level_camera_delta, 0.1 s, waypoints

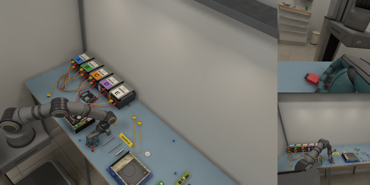R -162 1204 680, 2 87 -48, -99 -4 -12, 0, tips 15 30 91, 16 41 92, 6 37 59. Base. Camera 1203, 7 72 70, 99 -10 0

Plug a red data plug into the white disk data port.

R499495500500500500501t501509496i502492495m500500499 B500501500
